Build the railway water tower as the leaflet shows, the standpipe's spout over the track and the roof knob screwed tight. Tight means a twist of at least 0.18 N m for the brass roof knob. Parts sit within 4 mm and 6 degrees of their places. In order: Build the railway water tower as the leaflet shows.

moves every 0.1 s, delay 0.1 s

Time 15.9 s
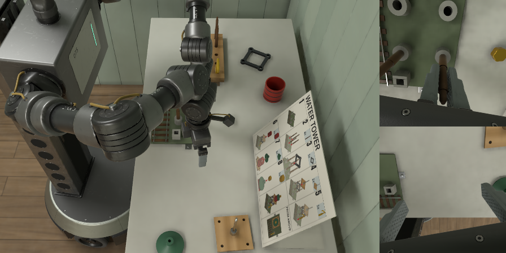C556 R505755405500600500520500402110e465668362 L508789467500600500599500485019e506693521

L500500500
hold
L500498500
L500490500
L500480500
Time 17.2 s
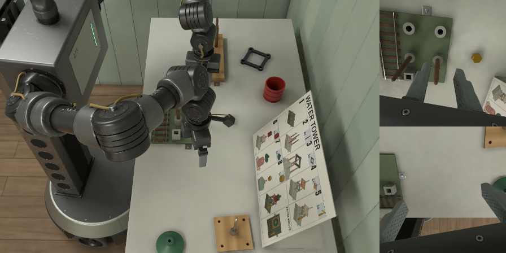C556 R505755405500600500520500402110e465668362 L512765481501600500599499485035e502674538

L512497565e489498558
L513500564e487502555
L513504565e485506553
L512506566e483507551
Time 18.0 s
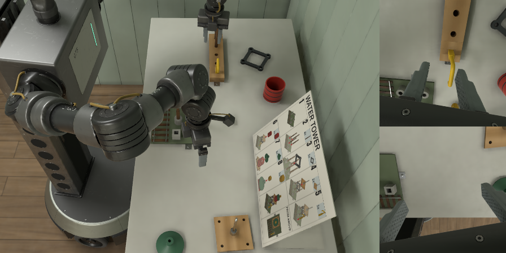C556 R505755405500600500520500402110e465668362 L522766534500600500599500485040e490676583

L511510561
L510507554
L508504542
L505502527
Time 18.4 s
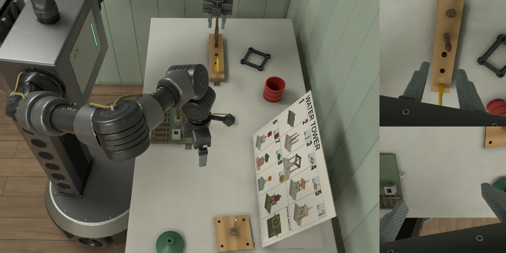C556 R505755405500600500520500402110e465668362 L527771559500600499599500485040e483681596

L503500512
hold
hold
L500500500
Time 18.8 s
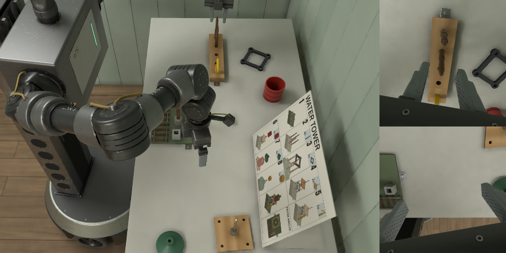C556 R505755405500600500520500402110e465668362 L529771567500600500599500485040e481682599

hold
L499504497
L499510490
L499522489500500500491
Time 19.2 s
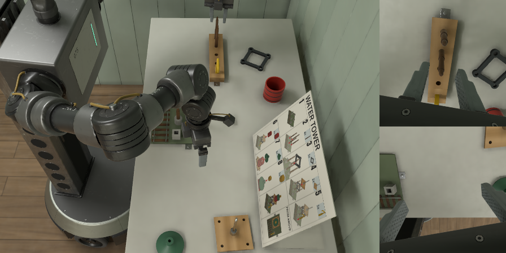C556 R505755405500600500520500402110e465668362 L529772567500600500599500485040e481682599

L500535494
L499539499500500500490e508526501
L500532501
L500519500
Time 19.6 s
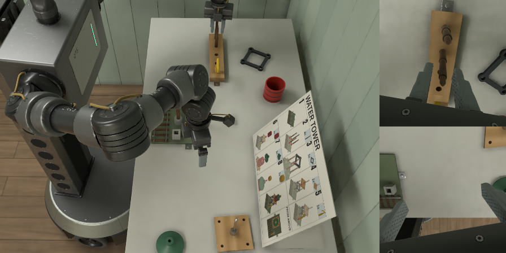C556 R505755405500600500520500402110e465668362 L528784564500600500599500485030e485690598

L499508500
L499501499500500499470
hold
L500500500500500500500
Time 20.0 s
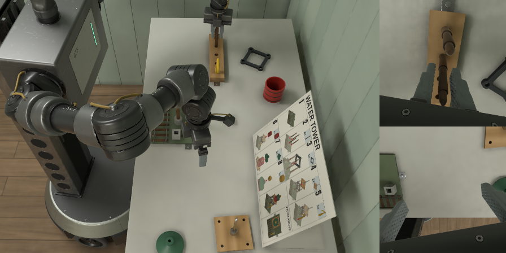C556 R505755405500600500520500402110e465667362 L528789564500600500599500485016e485693598

hold
L500495500
L500486500
L498476497
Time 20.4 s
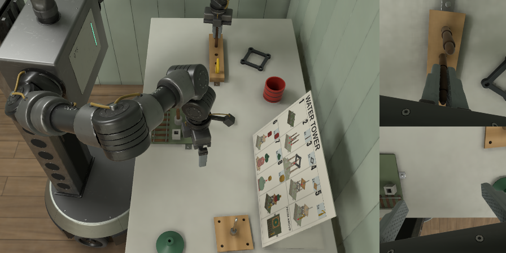C556 R505755405500600500520500402110e465667362 L528788564500600500599500485010e485693598

L495471491
L489470478
L481473461
L475478448e509481481
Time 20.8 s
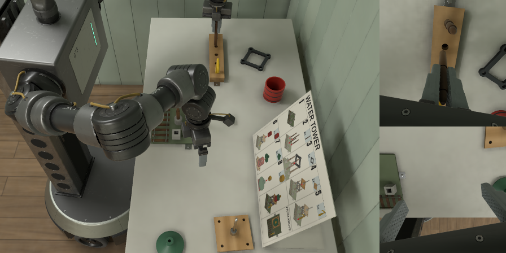C556 R505755405500600500520500402110e465667362 L526778560501600500599499485010e484687598

L471483442e514482474
L470487440e517484469
L469492440e520489464
L469497439e522490457
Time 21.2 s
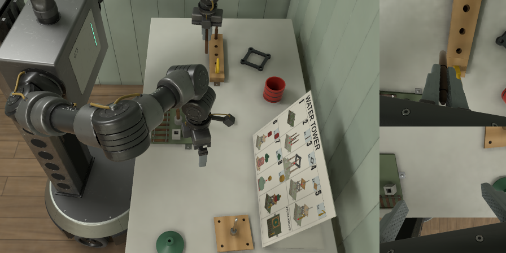C556 R505755405500600500520500402110e465667362 L515770537501600501599499485010e489680588

L469501438e523493451
L469504438e522496446
L469508439e521500441
L470513441e519504438
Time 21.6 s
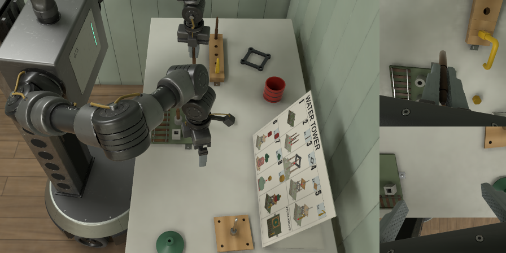C556 R505755405500600500520500402110e465668362 L502770513501600501599499485010e498677568

L473517445e516509439
L478519457e511512449
L486517472
L492512485
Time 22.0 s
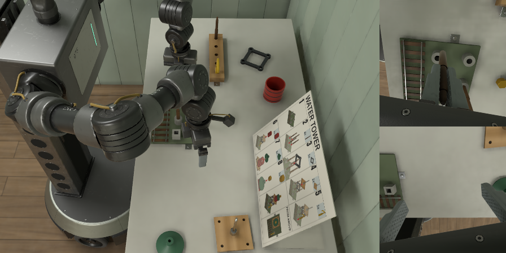C556 R505755405500600500520500402110e465668362 L491776491500600501599500485010e504680544

hold
hold
hold
hold
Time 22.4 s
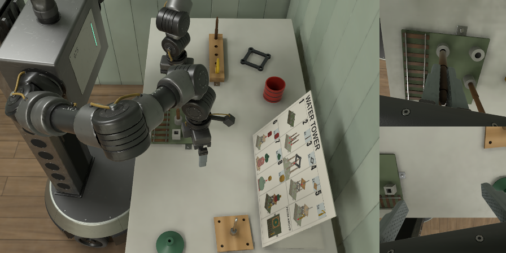C556 R505755405500600500520500402110e465668362 L489779487500600500599500485010e505682539

L500505500
L501510500
L500515500
L500518500
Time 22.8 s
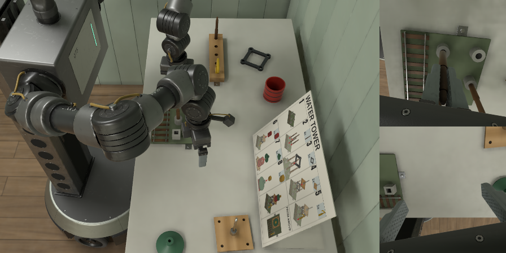C556 R505755405500600500520500402110e465668362 L489781487500600500599500485010e505684538

L500518500
L500514500
L500508500
hold
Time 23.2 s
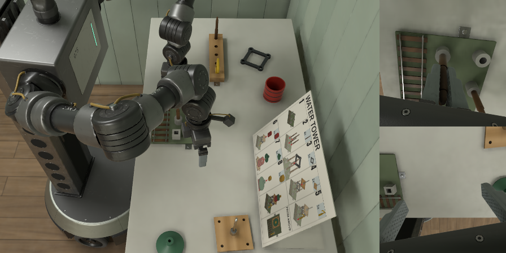C556 R505755405500600500520500402110e465668362 L489788487500600500599500485010e507690537

hold
L500501500499500500519
hold
hold
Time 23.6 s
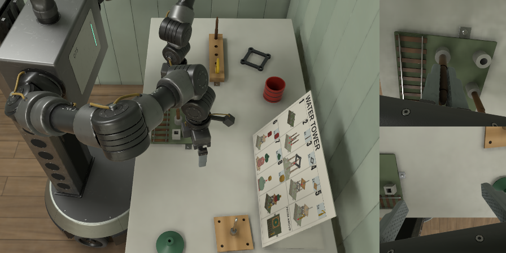C556 R505755405500600500520500402110e465668362 L489788487500600500599500485010e507690537

hold
hold
hold
L500495500
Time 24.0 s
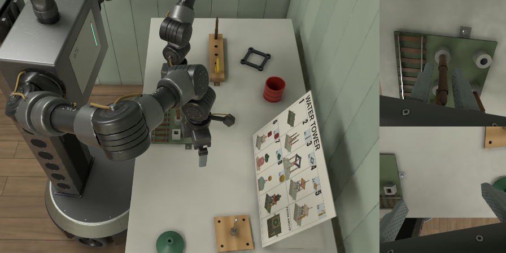C556 R505755405500600500520500402110e465668362 L489789487500600500599500485029e507691538

L500486500
L500472500
L500458500
L502452505500500500503e486459514
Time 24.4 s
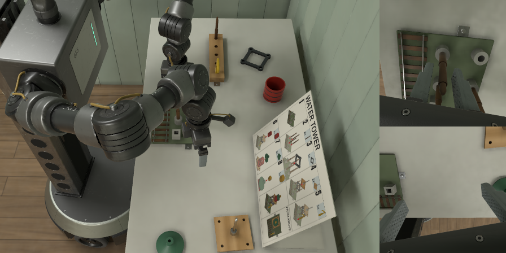C556 R505755405500600500520500402110e465668362 L489783487500600500599500485029e506686539

L505457514
L511467529501500500506
L519477545
L524484556500500501503
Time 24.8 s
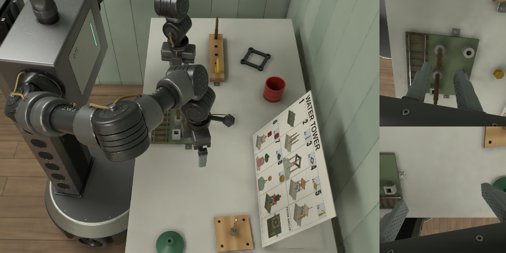C556 R505755405500600500520500402110e465668362 L491766492501600500599499485035e501672548

L525490561
L525495561e477499557
L525497561e473493548
L525499559501500499504e475500544
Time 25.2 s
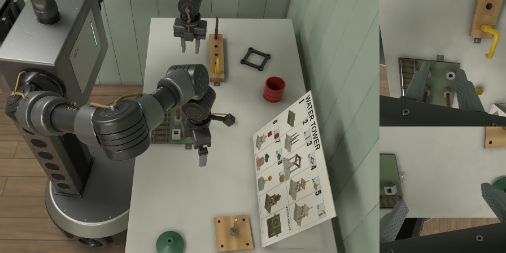C556 R505755405500600500520500402110e465668362 L502761517500600499599500485038e493672574

L525501559e477508541
L526505561e479512537
L527507562501500500500e481513533
L526509560e484514527
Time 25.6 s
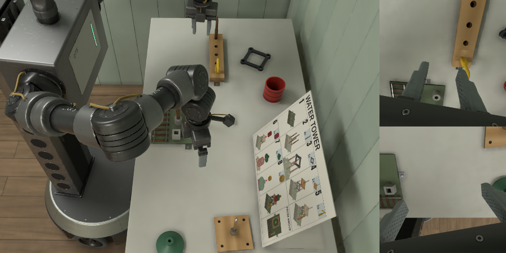C556 R505755405500600500520500402110e465668362 L513761541500600499599500485042e483673592

L525511560e485513523
L524514557
L523516553
L519516543
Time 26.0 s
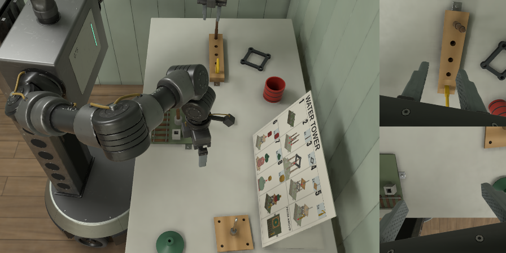C556 R505755405500600500520500402110e465668362 L523766565499600499599500484042e477679602

L513512530
L508507516
L504503506
hold
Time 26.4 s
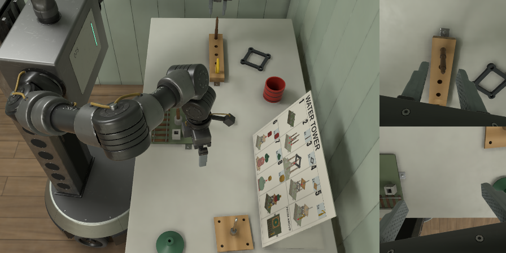C556 R505755405500600500520500402110e465668362 L529771579500600500599500485042e476684604

hold
hold
L499506494500500500497
L499514488500500500489
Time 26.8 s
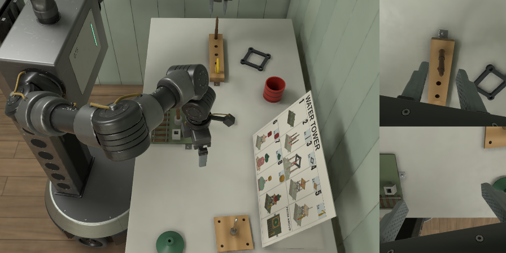C556 R505755405500600500520500402110e465668362 L529771579500600500599500485042e477684604

L500528490
L500538496e507523501
L499536500e505525503
L500526501e503517502
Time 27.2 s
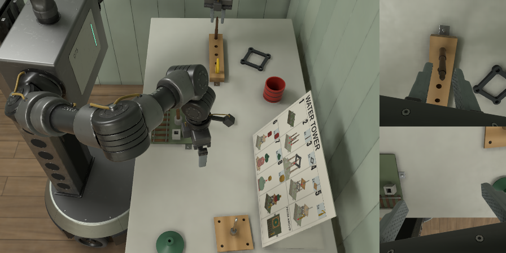C556 R505755405500600500520500402110e465668362 L529782576500600500599500484031e480689603

L500513501e502507500
L500505500500500499469e500501500
L500500499e499500501
hold
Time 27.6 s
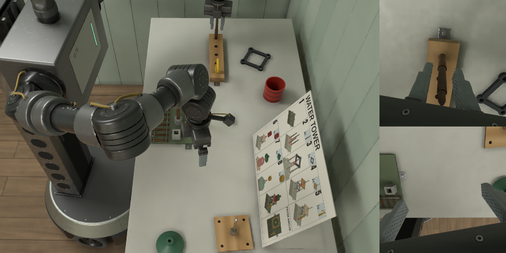C556 R505755405500600500520500402110e465667362 L529789576500600500599500485025e481694604

hold
L500498500
L500491500
L499482499
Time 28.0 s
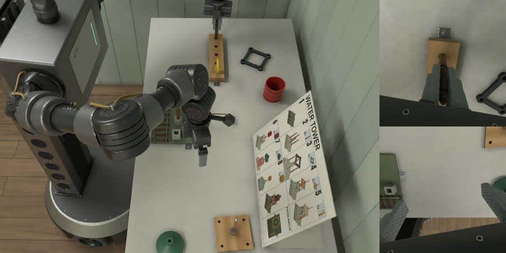C556 R505755405500600500520500402110e465668362 L529789576500600500599500485010e480694604

L497475496
L493471489
L484473474
L477477460e501483493
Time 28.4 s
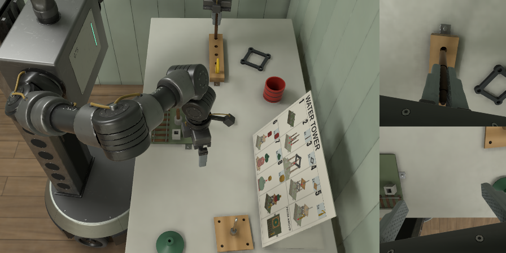C556 R505755405500600500520500402110e465668362 L528780574501600500599499485010e479690605

L474481449
L474484443
L476489439
L479492438
